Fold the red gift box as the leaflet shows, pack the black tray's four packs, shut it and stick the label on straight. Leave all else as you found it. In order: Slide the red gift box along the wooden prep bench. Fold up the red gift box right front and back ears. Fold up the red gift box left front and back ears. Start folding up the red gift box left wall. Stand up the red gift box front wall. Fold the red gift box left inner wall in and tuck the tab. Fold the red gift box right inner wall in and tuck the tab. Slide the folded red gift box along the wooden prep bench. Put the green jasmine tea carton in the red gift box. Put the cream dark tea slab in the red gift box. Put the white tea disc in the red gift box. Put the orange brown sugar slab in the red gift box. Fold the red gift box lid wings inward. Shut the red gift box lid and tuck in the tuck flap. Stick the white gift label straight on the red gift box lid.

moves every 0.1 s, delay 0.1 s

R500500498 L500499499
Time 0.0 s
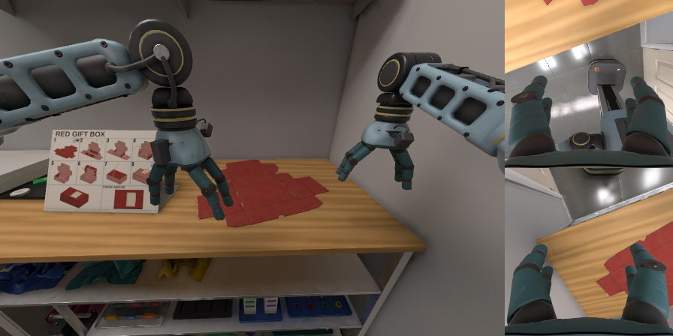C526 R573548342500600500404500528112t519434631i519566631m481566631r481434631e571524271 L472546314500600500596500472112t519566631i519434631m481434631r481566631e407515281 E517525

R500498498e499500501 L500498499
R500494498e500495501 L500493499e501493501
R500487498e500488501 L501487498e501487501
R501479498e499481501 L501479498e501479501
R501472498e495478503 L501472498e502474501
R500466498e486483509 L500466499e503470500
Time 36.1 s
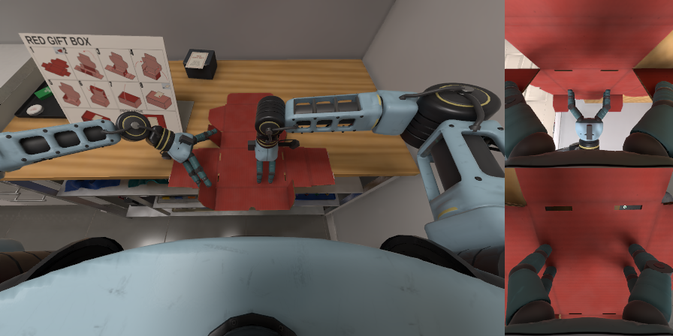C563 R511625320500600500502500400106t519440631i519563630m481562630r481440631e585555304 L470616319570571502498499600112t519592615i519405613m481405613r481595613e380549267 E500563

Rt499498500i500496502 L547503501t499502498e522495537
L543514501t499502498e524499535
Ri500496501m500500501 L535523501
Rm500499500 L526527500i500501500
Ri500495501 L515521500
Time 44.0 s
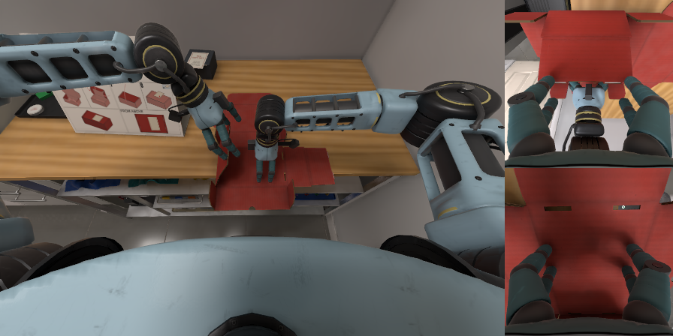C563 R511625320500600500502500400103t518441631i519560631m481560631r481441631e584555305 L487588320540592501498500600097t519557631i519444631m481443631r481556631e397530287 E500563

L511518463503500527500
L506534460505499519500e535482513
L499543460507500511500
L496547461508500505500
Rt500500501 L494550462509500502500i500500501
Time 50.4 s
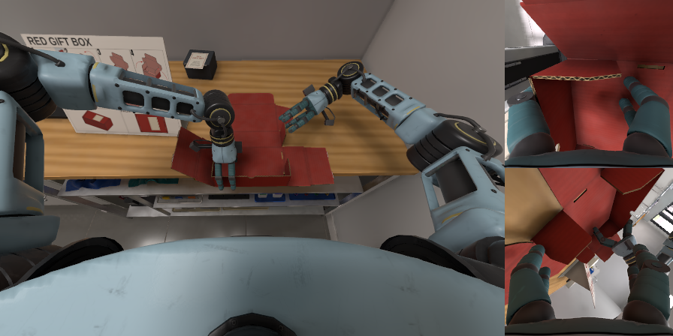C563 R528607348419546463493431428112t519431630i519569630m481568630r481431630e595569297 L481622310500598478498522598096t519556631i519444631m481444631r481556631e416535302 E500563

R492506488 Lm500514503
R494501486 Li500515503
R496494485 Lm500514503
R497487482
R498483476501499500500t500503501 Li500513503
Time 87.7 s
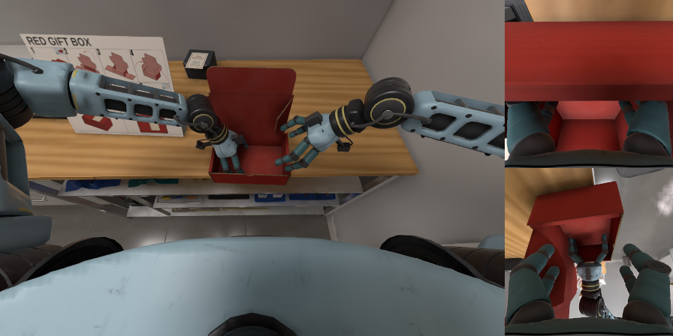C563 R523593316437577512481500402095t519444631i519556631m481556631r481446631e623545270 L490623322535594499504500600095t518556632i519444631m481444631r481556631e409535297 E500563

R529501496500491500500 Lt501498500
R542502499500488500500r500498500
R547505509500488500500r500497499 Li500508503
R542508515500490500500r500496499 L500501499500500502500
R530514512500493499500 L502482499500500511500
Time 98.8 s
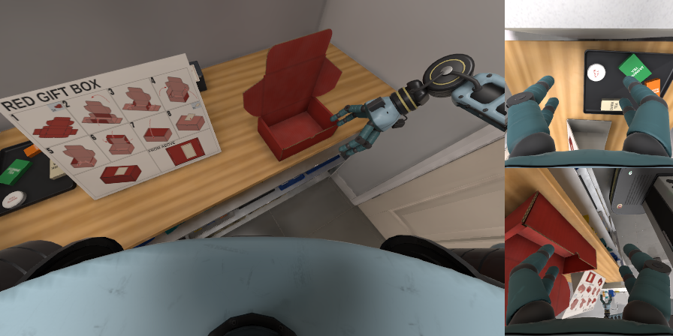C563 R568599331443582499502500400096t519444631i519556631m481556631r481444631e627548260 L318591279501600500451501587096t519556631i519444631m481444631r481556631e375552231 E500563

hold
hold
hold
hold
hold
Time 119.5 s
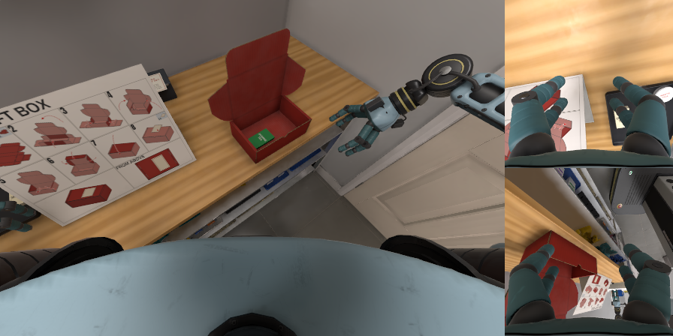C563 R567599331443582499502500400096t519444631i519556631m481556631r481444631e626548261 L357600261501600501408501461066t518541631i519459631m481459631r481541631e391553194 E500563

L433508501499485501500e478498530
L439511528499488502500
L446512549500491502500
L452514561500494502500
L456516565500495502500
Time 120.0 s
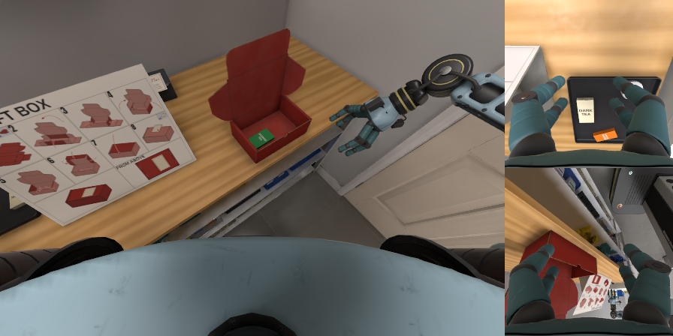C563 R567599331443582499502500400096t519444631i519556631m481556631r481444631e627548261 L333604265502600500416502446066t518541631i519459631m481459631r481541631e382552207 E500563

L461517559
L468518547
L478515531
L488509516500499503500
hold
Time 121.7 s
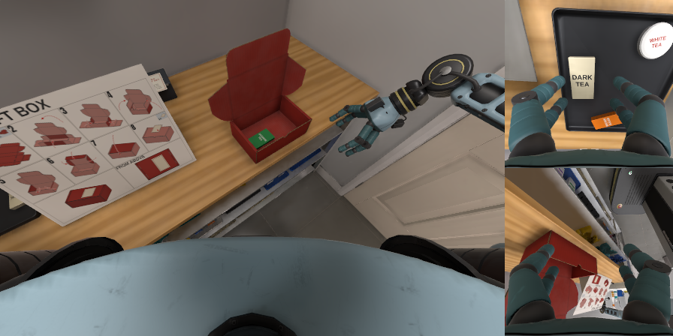C563 R567599331443582499502500400096t519444631i519556631m481556631r481444631e627548260 L316612289500600500419500441066t518541631i519459631m481459631r481541631e374549239 E500563

L501529500
L501524500
L501514499
hold
L500501499
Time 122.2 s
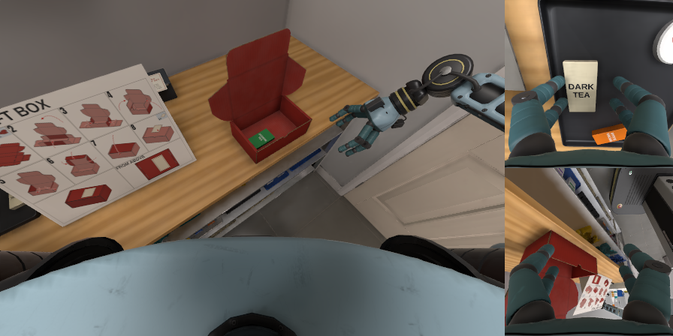C563 R567599331443582499502500400096t519444631i519556631m481556631r481444631e627548260 L317622289500600500419500441066t518541631i519459631m481459631r481541631e374550241 E500563

L499500498
L496500496
L493499494
L491499492
L491499492m500501500
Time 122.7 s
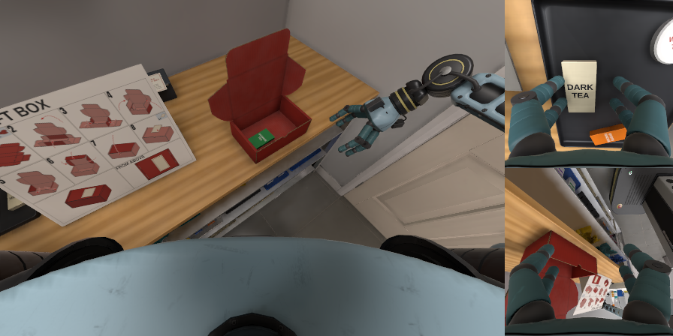C563 R567599331443582499502500400096t519444631i519556631m481556631r481444631e627548260 L315622288500600500419500441067t518541631i519458631m481458631r481541631e374550242 E500563

L495498495
L500497499500500500500
L507496504
L511495507
L510499506
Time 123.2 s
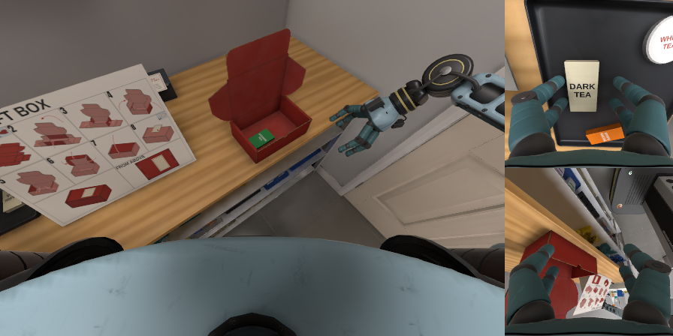C563 R567599331443582499502500400096t519444631i519556631m481556631r481444631e627548260 L314622287500600500419500441066t518541631i519459631m481459631r481541631e374550243 E500563

L505503502
L501508499
L499510498
hold
hold
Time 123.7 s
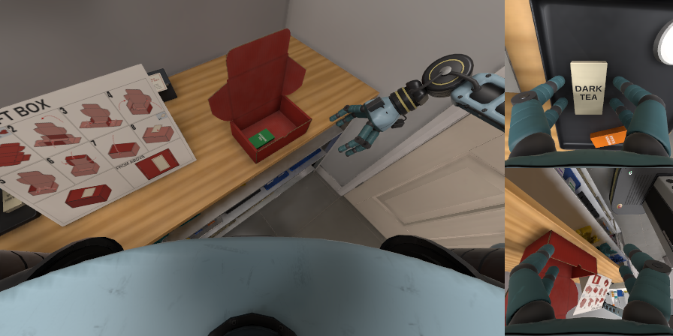C563 R567599331443582499502500400096t519444631i519556631m481556631r481444631e627548260 L316624288500600500419500441066t518541631i519459631m481459631r481541631e374550243 E500563

L501501499
hold
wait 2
Lt500488500i500512500m500512500r500488500
hold
Lt500488500i500512500m500512500r500488500
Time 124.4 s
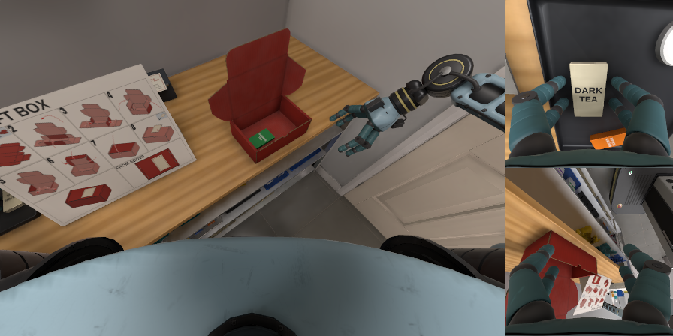C563 R567599331443582499502500400096t519444631i519556631m481556631r481444631e627548260 L315625288500600500419500441057t518536631i519463631m481463631r481537631e374550243 E500563

L500500499t500495500i500505500m500505500r500495500
Lt501500500i500505500m500501500r500495500
Lt500499500i500501500m500501500r500499500
Lt500495499i500507499m500507499r500493499
Lt500491498i500513497m500513497r500488497
Lt500489497i500517496m500517496r500484496
hold
Lt500491498
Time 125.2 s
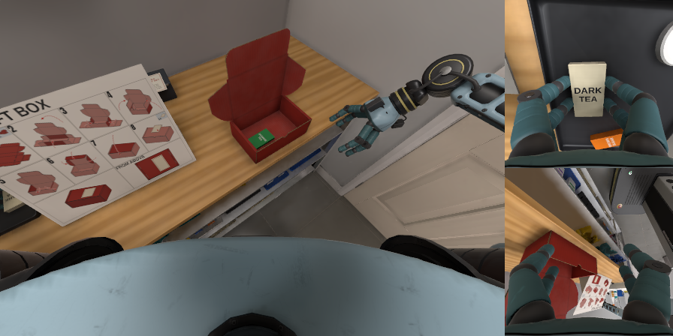C563 R567599331443582499502500400096t519444631i519556631m481556631r481444631e627548260 L315625288500600500419500441043t519528631i519469631m481470631r481529631e374550243 E500563

hold
L500496499r500486497
L500490499
L501477499
L501462499
L501460499
L501472499
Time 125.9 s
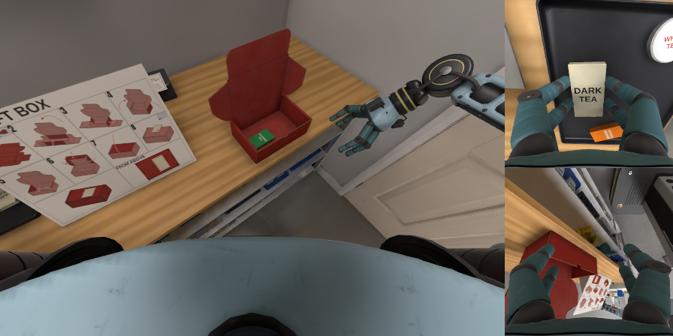C563 R567599331443582499502500400096t519444631i519556631m481556631r481444631e627548260 L316618288500600500419500441042t519527630i519469631m481470631r481529631e374549241 E500563

hold
hold
hold
hold
L518490482500501500500e502506467
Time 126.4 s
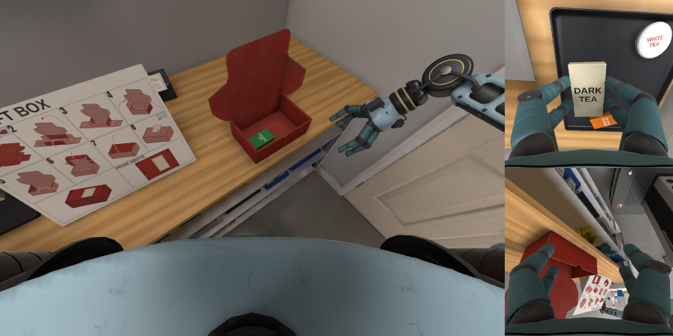C563 R567599331443582499502500400096t519444631i519556631m481556631r481444631e627548260 L316612288500600500419500441042t519527630i519469631m481470631r481529631e374549240 E500563

L534480465500503500500
L547473451501504500500
L551470447501504500500
L552469446500503499500e525508431
L553470449499504499500e529506438
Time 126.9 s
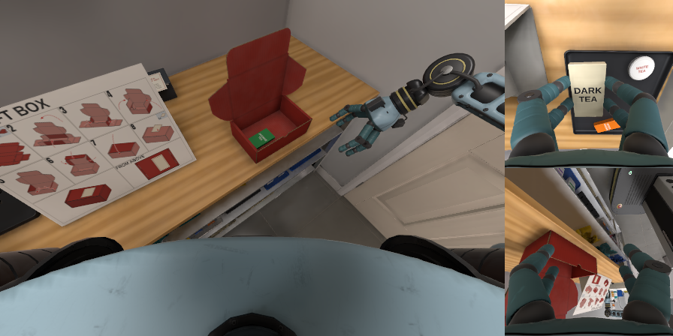C563 R567599331443582499502500400096t519444631i519556631m481556631r481444631e627548260 L328604276499600501417500444042t519527630i519469631m481470631r481529631e378551217 E500563

L558473458499506499500e530500446
L563476470499510499500e528493456
L568482492499514498500e520493471
L570488512499518498500e509496487
L571493527499520498500e498498502
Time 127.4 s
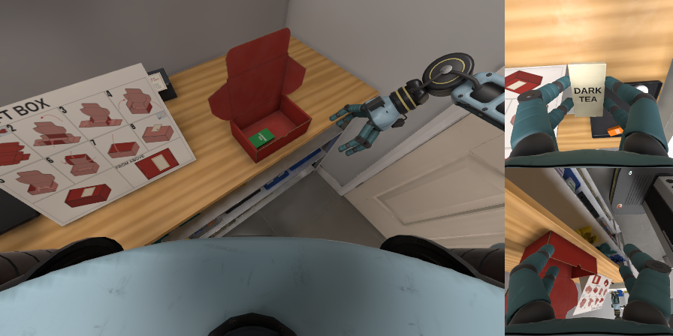C563 R567599331443582499502500400096t519444631i519556631m481556631r481444631e627548261 L349594262498600501413499451042t519527630i519469631m481470631r481529631e389551195 E500563

L570496533499521498500e491499510
L570496534500521499500e486490518
L571496534500521499500e483487525
L571497534500520498500e480490534
L571498535500520498500e476493546
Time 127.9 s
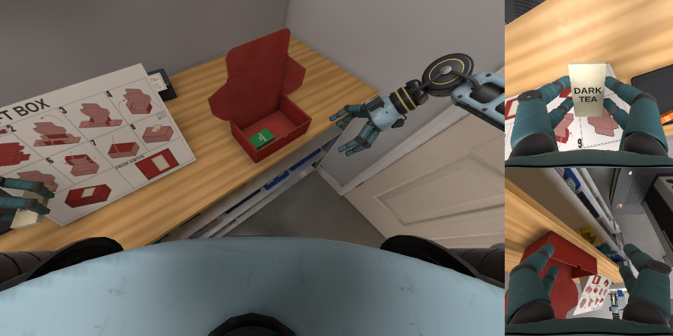C563 R567599331443582499502500400096t519444631i519556631m481556631r481444631e627548260 L378591273499600500403499478042t519527630i519469631m481470631r481529631e386548199 E500563

L571499536500519498500e474497556
L570499536500519499500
L570499536501518499500
L570500536501518498500
L571500536501518498500
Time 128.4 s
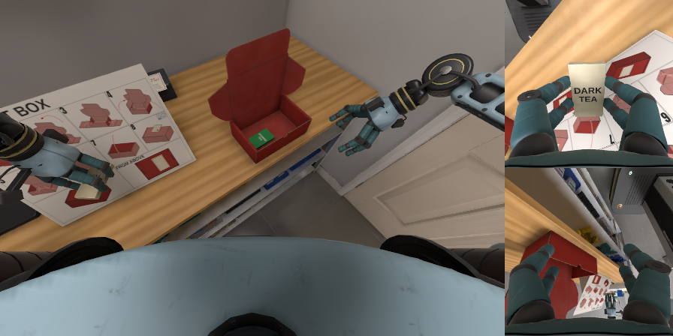C563 R567599331443582499502500400096t519444631i519556631m481556631r481444631e627548260 L409591290499600499400499508042t519527630i519469631m481470631r481529631e376546223 E500563

L571500536500518498500
L571500536500517499500e517499592
L572502535500517499500e526499589
L572504533501517499500e535499583
L573507530501516499500e542500576
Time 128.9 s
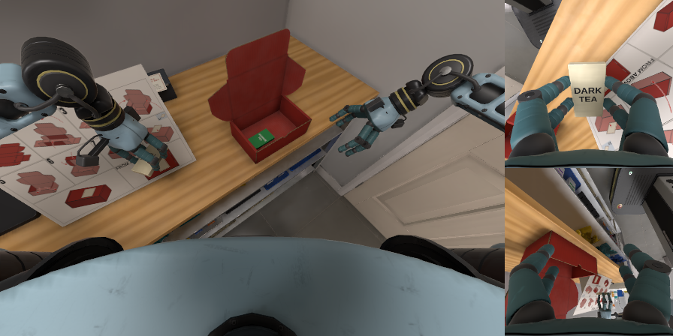C563 R567599331443582499502500400096t519444631i519556631m481556631r481444631e627548260 L435591305499600499405500530042t519527630i519469631m481470631r481529631e378546261 E500563

L573509528501515499500e548502569
L573511527501515499500e555503563
L573513527501515499500e560504556
L573513527501515499500e563503548
L572512529501515499500
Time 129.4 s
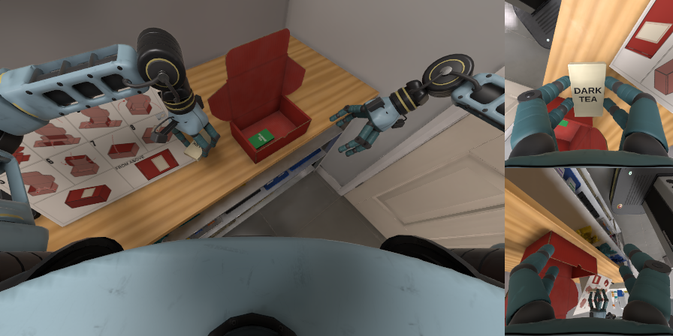C563 R567599330443582499502500400096t519444631i519556631m481556631r481444631e626548260 L464595318499600499414500550042t519527630i519469631m481470631r481529631e398547290 E500563

L571509532501516499500
L567505537501517499500
L563504542501518499500
L556511544501518499500
L547524541501516499500
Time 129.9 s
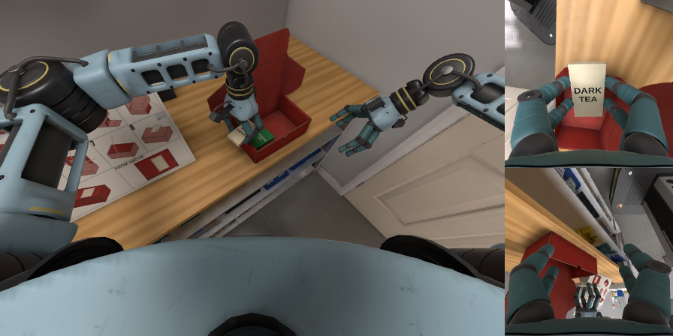C563 R567599330443582499502500400096t519444631i519556631m481556631r481444631e626548259 L496599334499600499429500570042t519527630i519469631m481470631r481529631e426547304 E500563

L530544529501511499500
L514558517
L503554506502503499500
L499541501
L500523499
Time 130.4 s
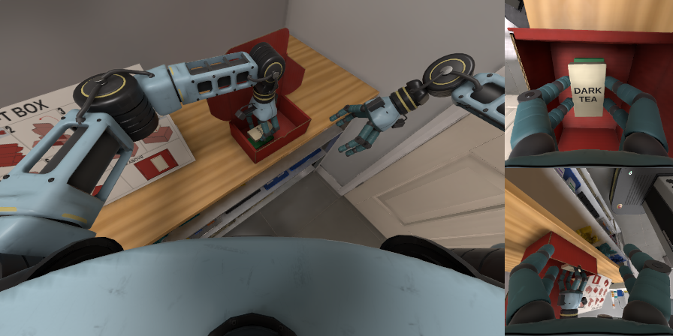C563 R567599330443582499502500400096t519444631i519556631m481556631r481444631e626548259 L508613346499600499440501580042t519527630i519469631m481470631r481529631e443554306 E500563

hold
hold
L499500499
L499499499500500499500
Li501516497m501517496r501486497
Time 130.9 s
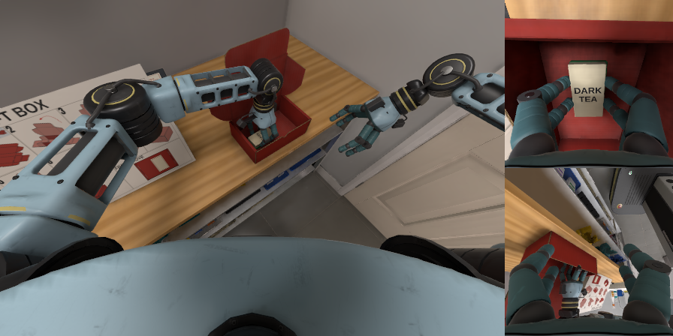C563 R567599330443582499502500400096t519444631i519556631m481556631r481444631e626548259 L508621346500600500441500581042t519527630i519469631m481470631r481529631e443557306 E500563

L499499499t500496500i501508499m501508499r501493499
L499500498t500499500i500500499m500499500r500499500
L500486498t500502500i500498500m500498500r500502500
L500462498t500504500i500496500m500496500r500504500
L495443493500498500500t500509500i500493500m500493500r500508500
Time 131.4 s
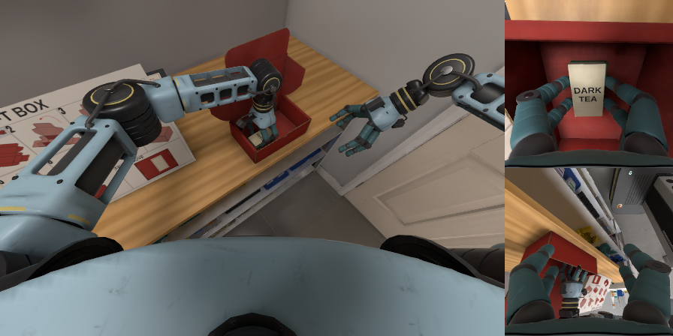C563 R567599330443582499502500400096t519444631i519556631m481556631r481444631e626548259 L508621346500600500441500581045t519529631i519467631m481468631r481530631e443557306 E500563

L486438484500496500500i500494500m500494500
L473449473500492500500i500498500m500497500
L459469462500488500500m500499500r500502500
L447487455499485501500
L440496453499484501500
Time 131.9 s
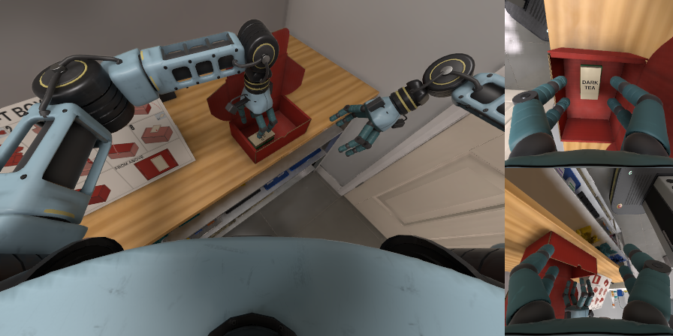C563 R567599330443582499502500400096t519444631i519556631m481556631r481444631e626548259 L501600339501600501435500576059t519537631i519462631m481463631r481537631e431548306 E500563

L435499457498484501500
L432500462498485500500
L429500466498486500500
L427500468499487501500
L427500469499487501500
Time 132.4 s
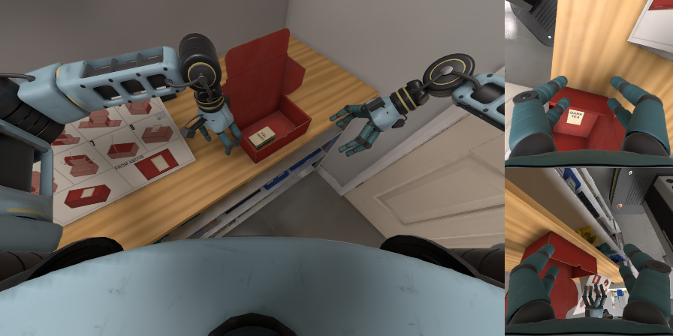C563 R567599330443582499502500400096t519444631i519556631m481556631r481444631e626548259 L479599324501600501421500561059t519537631i519462631m481463631r481537631e404548295 E500563

L427500469499487501500
L428500468498487501500
L429500467498486501500
L430500465499486501500
L431500463499485501500
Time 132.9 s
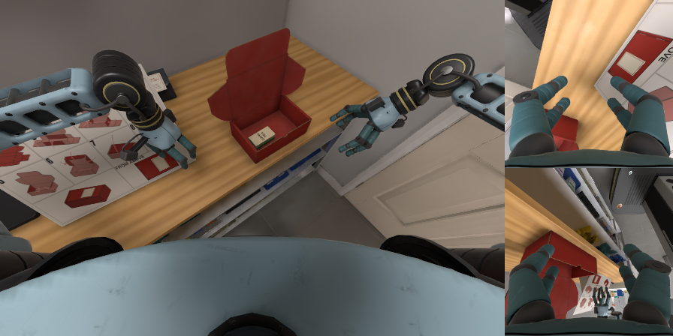C563 R567599330443582499502500400096t519444631i519556631m481556631r481444631e626548260 L446598310501600501410500544059t519537631i519462631m481463631r481537631e381548269 E500563

L431500462499485501500
L432500461499485501500
L432500461499485501500e502497412
L432500461499484501500e511499416
L432500461499484500500e518501422
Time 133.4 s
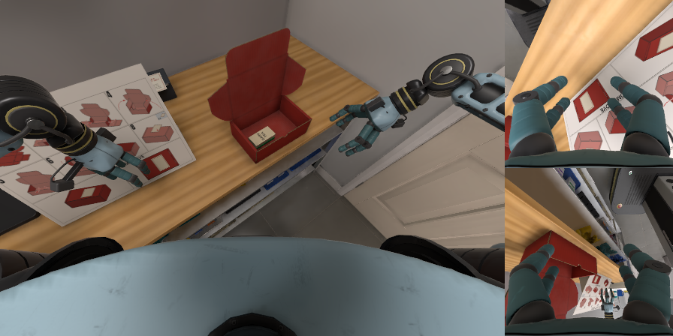C563 R567599331443582499502500400096t519444631i519556631m481556631r481444631e627548260 L418598295501600501403500524059t519537631i519462631m481463631r481537631e374546231 E500563

L432500461499484500500e523502431
L432502461499484501500
L432503462499483501500
L432503462499482501500e524500459
L431503462499482501500e521500468
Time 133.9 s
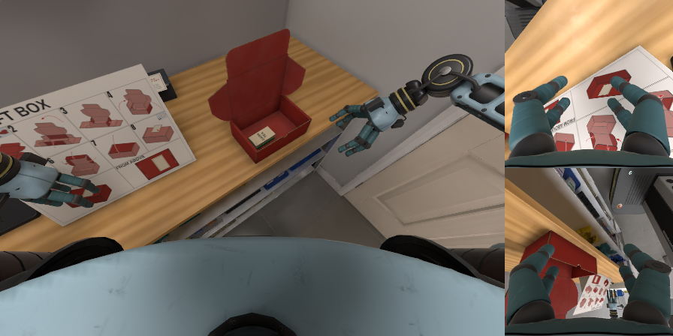C563 R567599331443582499502500400096t519444631i519556631m481556631r481444631e626548260 L390599280501600501400501501059t519537631i519462631m481463631r481537631e384547203 E500563

L431504462500482501500e517500478
L430504462500482501500e513500483
L430504464499482501500e507499491
L429505466499482501500e500499500
L429508473499485501500e492500510
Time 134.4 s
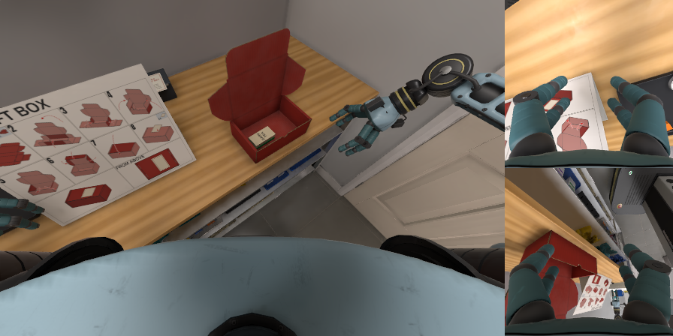C563 R567599331443582499502500400096t519444631i519556631m481556631r481444631e626548260 L365600266501600501403501478059t519537631i519462631m481463631r481537631e390547194 E500563

L427512483500489501500e485500520
L426515493500492502500e477502532
L425517499499494502500e473503542
L425518502499496502500e474505552
L425518504499496502500e474506562
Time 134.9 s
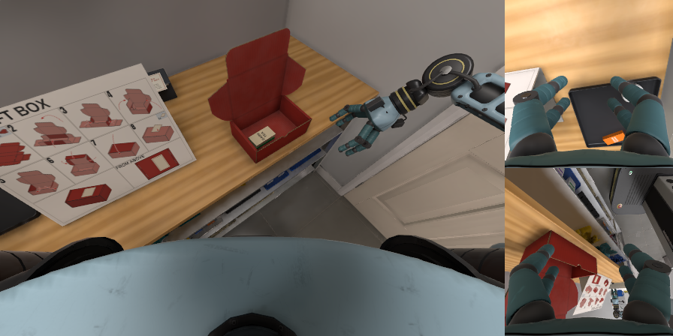C563 R567599331443582499502500400096t519444631i519556631m481556631r481444631e627548260 L332605258502600501408502460059t519537631i519463631m481463631r481537631e384547203 E500563

L432516504
L443514503500497502500
L460508501500498503500
L478503500
hold
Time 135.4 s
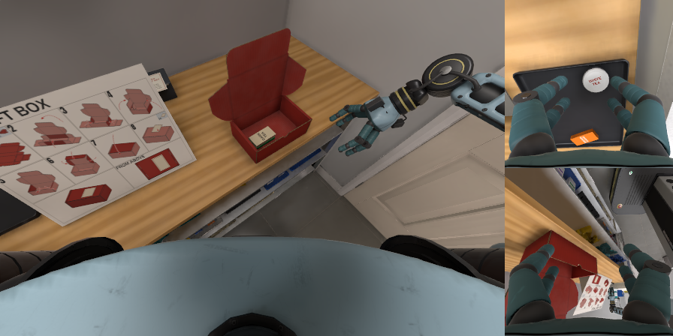C563 R567599331443582499502500400096t519444631i519556631m481556631r481444631e627548260 L306612260503600501410503456059t519537631i519463631m481463631r481537631e375549230 E500563

L497499498
hold
hold
L502503498499490500500
L504508496500482500500
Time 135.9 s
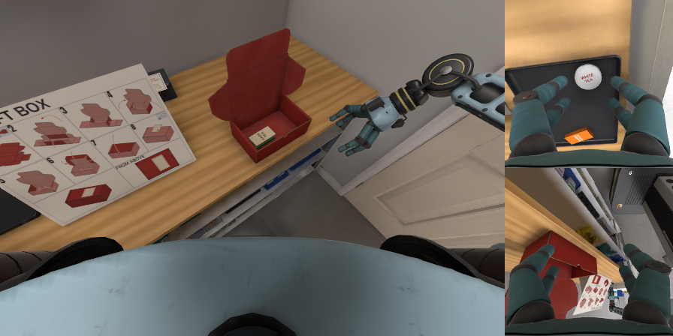C563 R567599331443582499502500400096t519444631i519556631m481556631r481444631e627548260 L303612260500600500410501456059t519537631i519463631m481463631r481537631e374549233 E500563

L504517496500483500500
L503525497
L502529498
L501527499
L500517499
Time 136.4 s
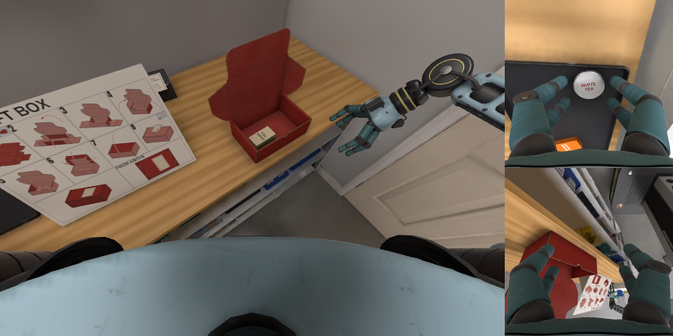C563 R567599331443582499502500400096t519444631i519556631m481556631r481444631e627548260 L304620259501600500419501441059t519537631i519463631m481463631r481537631e374550233 E500563

L500508498
hold
hold
hold
hold
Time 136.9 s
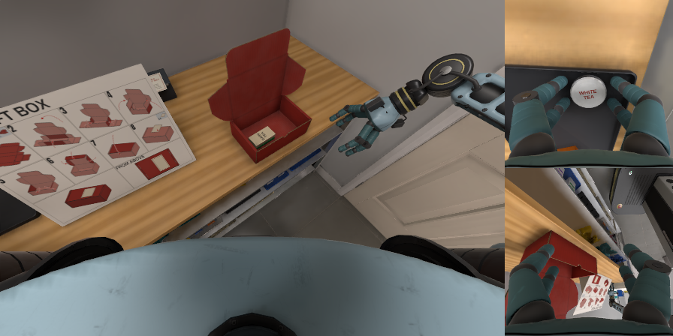C563 R567599331443582499502500400096t519444631i519556631m481556631r481444631e627548260 L304624259500600500419500441059t519537631i519463631m481463631r481537631e374551235 E500563

Lt500488500i500512500m500512500r500488500
hold
Lt500488500i500512500m500512500r500488500
Lt500499500i500502500m500502500r500498500
Lt500497499i500506498m500508498r500493498
Lt500493498i500512497m500513497r500487497
Lt500490497i500515496m500516496r500484496
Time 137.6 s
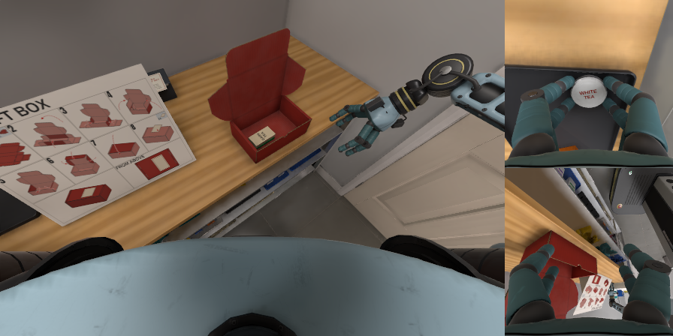C563 R567599331443582499502500400096t519444631i519556631m481556631r481444631e626548260 L304624259500600500419500441038t519527631i519473631m481471631r481529631e374551235 E500563

Lt500491498i500513497
Lm500514497
hold
L501496500
L501490500
L501477499
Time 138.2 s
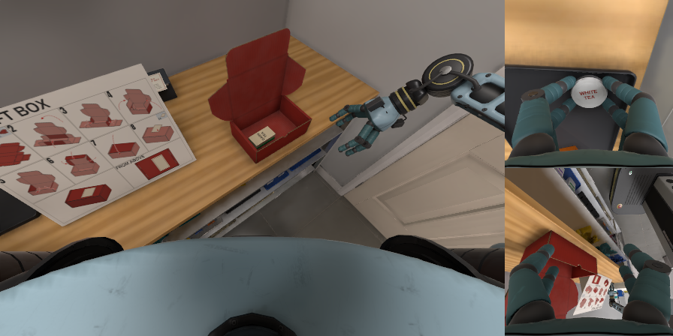C563 R567599331443582499502500400096t519444631i519556631m481556631r481444631e627548260 L304624259500600500419500441035t519526630i519475631m481473631r481527631e374551235 E500563

L501462499
L501460498
L501471498
hold
hold
